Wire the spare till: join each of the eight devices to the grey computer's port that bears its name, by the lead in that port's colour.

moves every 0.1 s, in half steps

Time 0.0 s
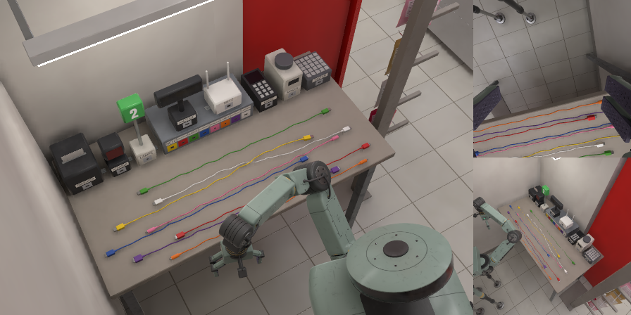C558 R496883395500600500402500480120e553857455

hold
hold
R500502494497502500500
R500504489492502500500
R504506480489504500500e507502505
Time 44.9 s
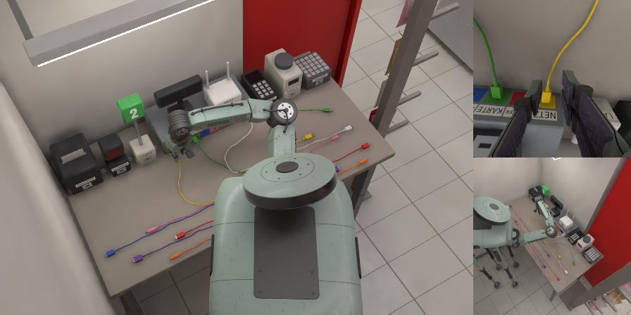C558 R442920519488598515421499439025e536876531

R500490432497462497500
R488500437497462497500
R481506438499462499500
R478506441499464499500
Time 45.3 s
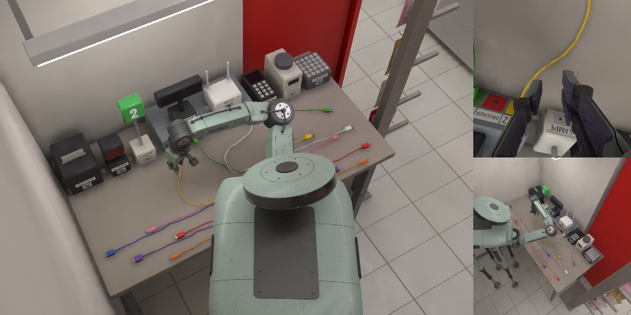C558 R441919505485598511440500420025e532877532

R477506442499464499500e460504501
R475506441499462499500e459502500
R477506442499462499500
R475506441499462499500
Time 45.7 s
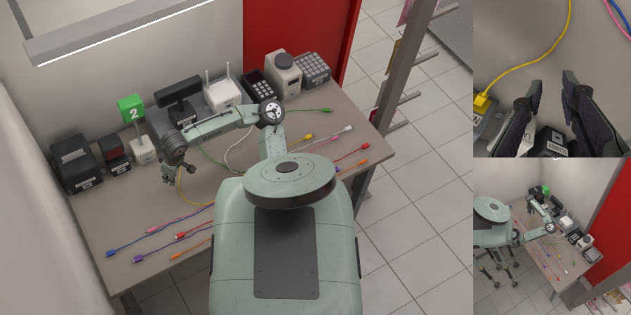C558 R436920493484599507463500407025e523878532

R477506442499462499500
R477506442499462499500
R478506441499462499500
R477506442499464499500
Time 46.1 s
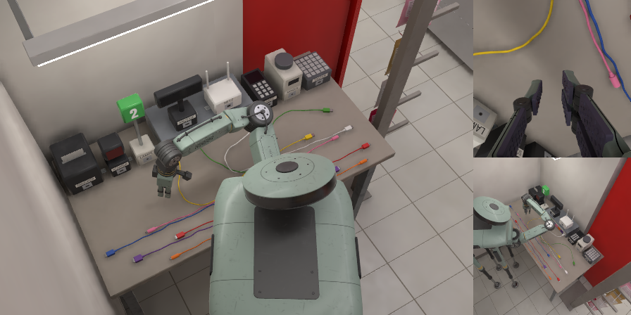C558 R431921481484599502489500401025e513880531

R477506442500464497500e448502488
R477508442500464497500e450500487
R479508445499464499500
R479512448499466499500
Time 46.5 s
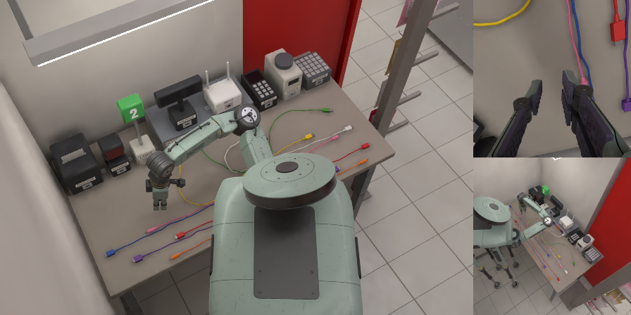C558 R427923469486599498515500401025e502881528

R479514451500468500500
R482514454500472500500
R482516457500472500500
R485518460501474499500
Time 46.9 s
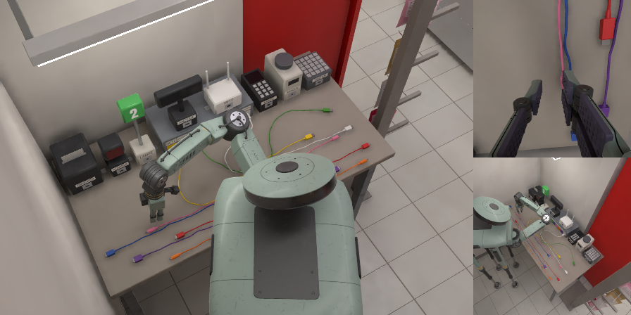C558 R423926459488599495536500407025e492884525

R487516466501478499500
R491510476500484500500
hold
R499502499
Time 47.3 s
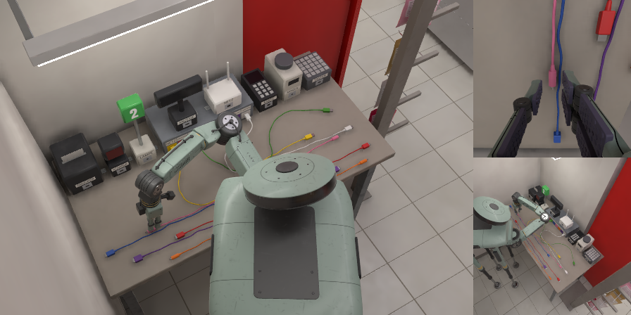C558 R421928454489599494547500412025e487886523

hold
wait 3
R500502500
hold
hold
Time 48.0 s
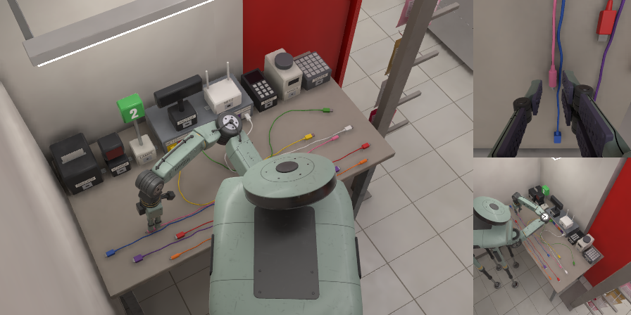C558 R421928454489599494547500412025e487886523

hold
R500510500502500496492e496494496
R500520500503500492500
R500532500506500489500
R500538500506502489500
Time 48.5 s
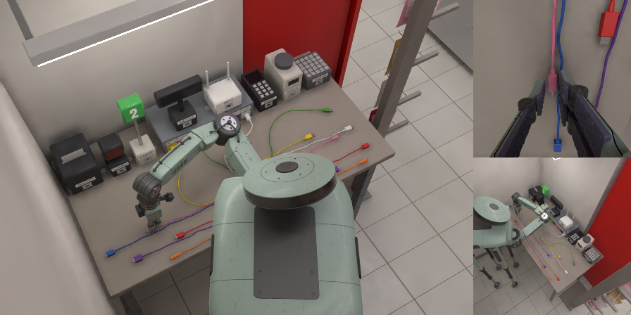C558 R421932454494600496547500412017e485886522

R500536500
R500528500
R495514507
R492504515
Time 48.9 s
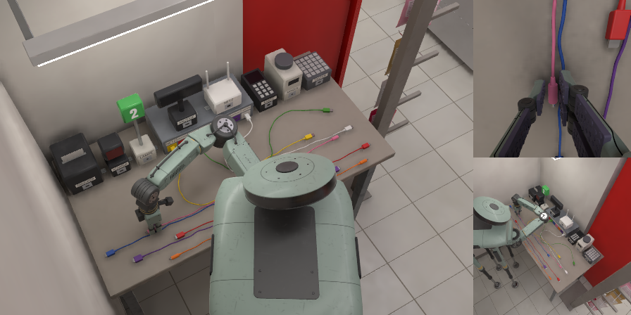C558 R421938455497600498546500411017e484888522

R492502515500500503500
R497502508498498504500
R500502503495498507500
R500502500495500507500
